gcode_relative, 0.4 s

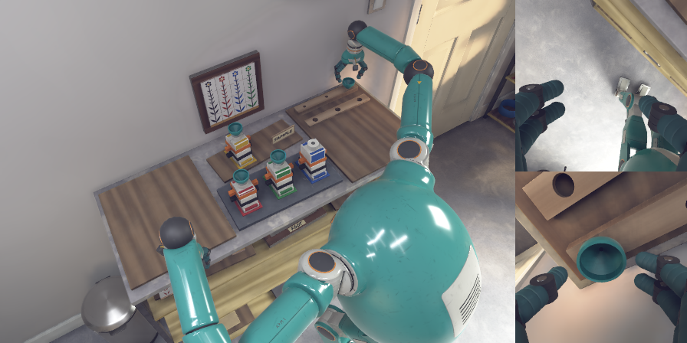R 525 -635 90, 10 -10 -99, 74 67 0, 64, tips 0 -41 145, 12 40 147, -12 40 147. L 338 416 181, 0 0 -100, 28 -96 0, 70, tips 0 45 145, 12 -43 147, -12 -43 147. Base. Camera -110 589 1117, 46 -45 -77, -76 -64 -8

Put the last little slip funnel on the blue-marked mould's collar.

T1 G91 G1 X0.5 Y0.6 Z-17.9 A-0.4 B-0.1 C0.5 S64.6
T2 G91 G1 X0.0 Y0.0 Z0.0 A0.0 B0.0 C0.0 S70.8
